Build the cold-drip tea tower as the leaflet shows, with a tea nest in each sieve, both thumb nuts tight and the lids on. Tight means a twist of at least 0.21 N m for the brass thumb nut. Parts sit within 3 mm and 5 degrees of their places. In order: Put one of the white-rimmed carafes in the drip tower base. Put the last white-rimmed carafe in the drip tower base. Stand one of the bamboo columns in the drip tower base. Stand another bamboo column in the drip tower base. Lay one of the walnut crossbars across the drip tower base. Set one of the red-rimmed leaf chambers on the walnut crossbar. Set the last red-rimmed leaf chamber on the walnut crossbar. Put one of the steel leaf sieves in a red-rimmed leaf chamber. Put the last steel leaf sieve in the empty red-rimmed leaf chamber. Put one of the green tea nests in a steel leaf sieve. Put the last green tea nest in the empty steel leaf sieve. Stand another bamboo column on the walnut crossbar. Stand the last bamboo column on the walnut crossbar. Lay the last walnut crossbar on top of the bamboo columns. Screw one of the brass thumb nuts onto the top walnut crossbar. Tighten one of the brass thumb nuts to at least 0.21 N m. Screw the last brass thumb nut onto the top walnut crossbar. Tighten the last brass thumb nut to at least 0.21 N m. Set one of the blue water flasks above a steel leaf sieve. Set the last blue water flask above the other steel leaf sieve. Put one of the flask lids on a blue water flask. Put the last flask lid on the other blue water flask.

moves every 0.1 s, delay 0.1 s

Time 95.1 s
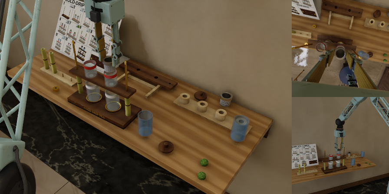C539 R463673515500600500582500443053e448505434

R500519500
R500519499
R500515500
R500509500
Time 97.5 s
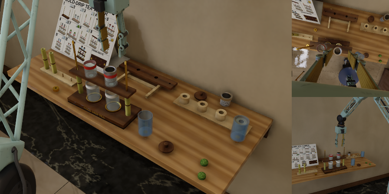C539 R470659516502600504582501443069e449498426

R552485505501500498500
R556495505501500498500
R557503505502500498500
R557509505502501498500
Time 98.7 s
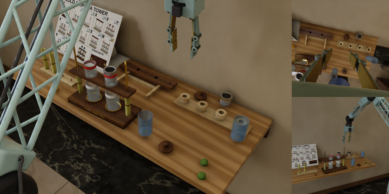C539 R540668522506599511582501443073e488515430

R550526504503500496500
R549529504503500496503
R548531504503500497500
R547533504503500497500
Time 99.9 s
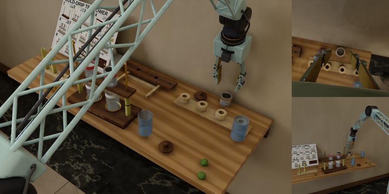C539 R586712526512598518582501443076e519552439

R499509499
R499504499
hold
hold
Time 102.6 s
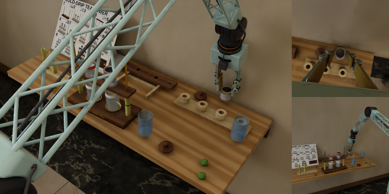C539 R585716526514597521582500443052e519553440

R467457501
R462462502
R457467502
R454470501
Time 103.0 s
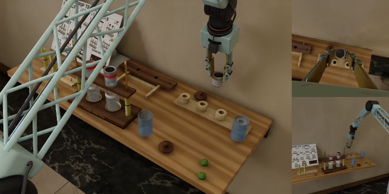C539 R569695526515597521582500443052e504533436

R452473501
R451475501
R450478501
R449480501
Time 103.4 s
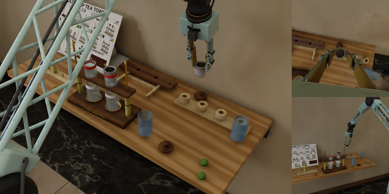C539 R551685527515597521582500443052e494523434

R447482502
R447483502
R447484501
R447485501
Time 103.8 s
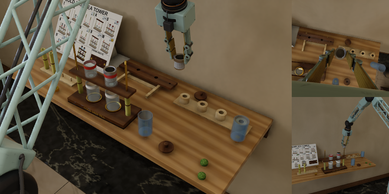C539 R529677527515597521582499443052e480513433

R446486501
R447487502
R446488502
R446488502
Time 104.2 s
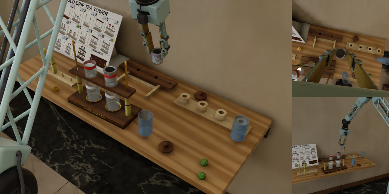C539 R507670528515597521582499443052e465506431

R446489501
R446490501
R446490501
R445492501
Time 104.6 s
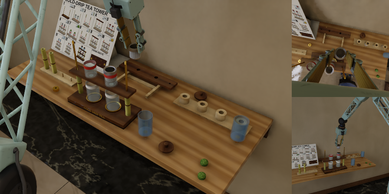C539 R481665529515597520582499443052e448500429

R445493502
R446495502
R446499501
R447504501
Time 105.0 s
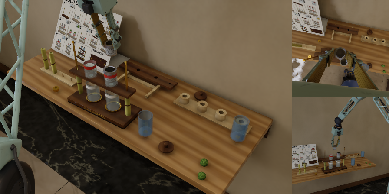C539 R457662529515597520582499443052e435498428

R455512501
R467519501
R482520501
R494515500
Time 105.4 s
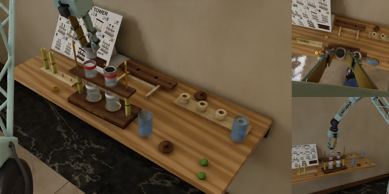C539 R440668530515597520582499443052e427501432

R500508499
hold
hold
hold
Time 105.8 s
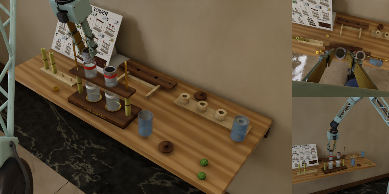C539 R439671530514597520582500443052e428502433

R500505500
R500510499
R501514500
R500516500
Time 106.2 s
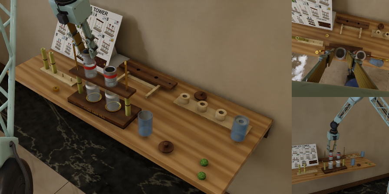C539 R440674530514597520582500443052e428504435

R500519500
R500520499
R500515499
R500509500501500500500
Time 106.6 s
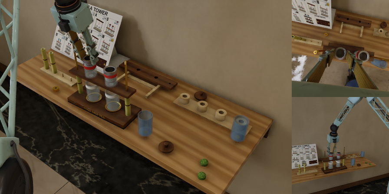C539 R440681530514597520582500443052e428507438

R500504500
hold
hold
hold
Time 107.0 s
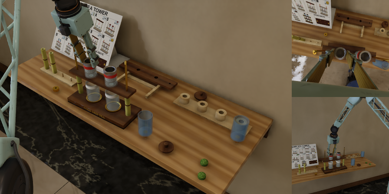C539 R440683530514597520582500443052e428508440

R500500500500500500516
hold
hold
hold
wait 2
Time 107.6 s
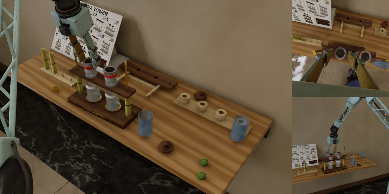C539 R440683530514597520582500443069e428508440

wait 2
R500493500
R500485500
R501470499499500500500
R505459496
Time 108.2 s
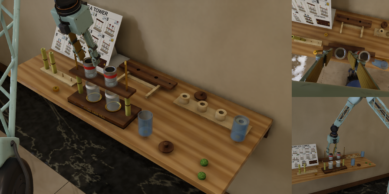C539 R440679530514597520582500443069e428505436

R513453489498500501500
R523456483498500502500
R532465477498500502500
R538475470497500501497
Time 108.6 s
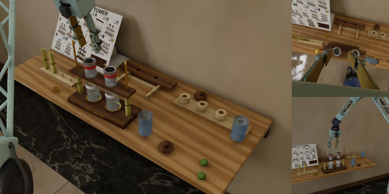C539 R445662525513597519582500443069e431496426

R543484467497500501500
R545491466497501501496
R546496466497501501500
R545501465
